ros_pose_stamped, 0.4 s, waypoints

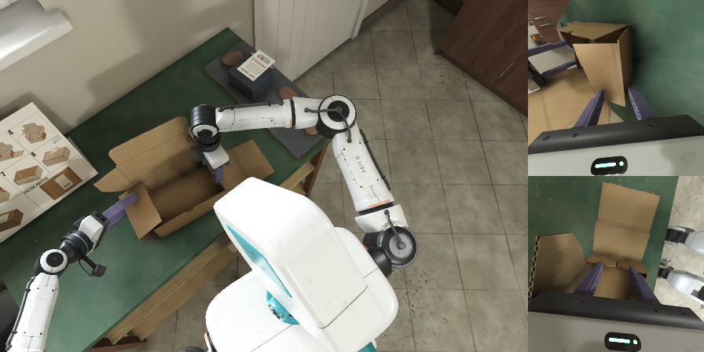R 496 -14 90, 1 6 -100, -100 -7 -1, 61. L 526 242 81, 44 -72 -54, 0 60 -80, 58. Base. Camera 52 79 1052, 33 -21 -92, -51 -86 1
right_pose: {position: {x: 0.4963, y: -0.0145, z: 0.0901}, orientation: {x: -0.730, y: 0.683, z: 0.018, w: 0.026}}
right_gripper: {position: 0.0607}
left_pose: {position: {x: 0.5255, y: 0.2424, z: 0.0815}, orientation: {x: -0.104, y: 0.871, z: -0.437, w: 0.202}}
left_gripper: {position: 0.0577}
base: {forward: 0.0000, left: 0.0000, turn_left: 0.000}

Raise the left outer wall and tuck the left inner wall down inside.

right_pose: {position: {x: 0.4956, y: -0.0163, z: 0.0722}, orientation: {x: -0.732, y: 0.681, z: 0.018, w: 0.020}}
right_gripper: {position: 0.0599}
left_pose: {position: {x: 0.5353, y: 0.2082, z: 0.0845}, orientation: {x: -0.080, y: 0.919, z: -0.303, w: 0.238}}
left_gripper: {position: 0.0514}
